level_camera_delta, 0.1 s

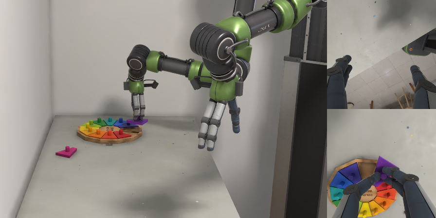R -79 597 1976, 7 99 -11, 28 -12 -95, 3, tips 0 -10 145, 12 10 147, -12 10 146. L 150 404 1202, 0 100 0, 56 0 83, 126, tips 0 75 145, 12 -74 147, -12 -74 147. Base. Camera 680, 1 28 96, 100 -3 0

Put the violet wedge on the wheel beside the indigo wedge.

R481508531508461498497t500505498i500495499m500497499 L500500500 B500500500
